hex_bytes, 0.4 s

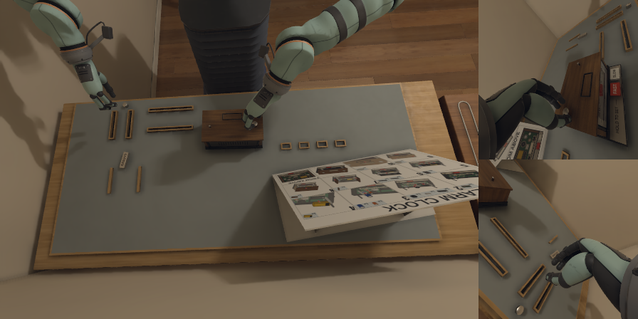R -380 544 327, 0 100 1, 14 1 -99, 16, tips 13 25 105, 18 54 105, 3 54 105. L 16 567 268, -3 100 -3, 67 4 74, 21, tips 13 -22 105, 20 -56 106, 5 -56 105. Base. Camera 682, -5 96 26, 100 5 0

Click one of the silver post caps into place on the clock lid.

800800800800800800CCC8008008008008008008008008007DE73582E8B58057FEBC4800800800800800800800800800800800800
